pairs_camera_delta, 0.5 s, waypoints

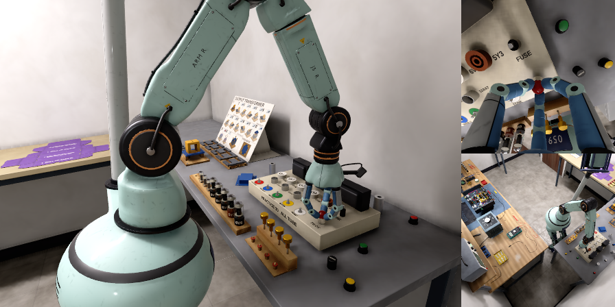R 243 158 735, 4 94 33, -53 30 -79, 14, tips 0 -15 146, 14 6 145, -10 9 146. Base. Camera 493, -5 -94 -33

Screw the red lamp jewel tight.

position x=+1 y=-2 z=+0 rotation rx=+0.0 ry=+1.7 rz=+0.1 grip=+5 thumb thumb_x=+0 thumb_y=-3 thumb_z=+0 index index_x=+3 index_y=+1 index_z=+0 middle middle_x=-3 middle_y=+2 middle_z=+0 | base forward=+0 left=+0 turn_left=+0.0
